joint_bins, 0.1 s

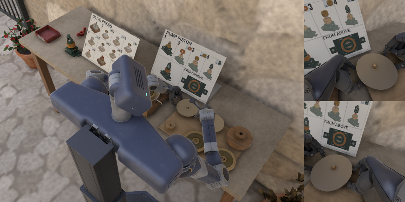R joints 29 41 -71 79 29 -50 52, 579 -18 20, 0 42 -91, 100 -1 0, 24, tips 15 20 125, 16 74 125, 6 44 74, -10 40 66, -21 39 60. L joints 49 62 -101 81 53 -33 53, 578 128 20, 0 -42 -91, -100 0 0, 26, tips 15 -19 124, 15 -75 125, 6 -43 74, -10 -40 66, -21 -39 60. Torso joints 638. Base. Camera -357 -465 1315, 49 42 -76, 65 -76 0

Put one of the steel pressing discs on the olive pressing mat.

126 128 129 128 126 128 130 72 128 128 128 128 128 128 128 128 128 128 128 128 128 128 128 126 127 129 128 125 127 130 72 128 128 128 128 128 128 128 128 128 128 128 128 128 128 128 128 128 128 128
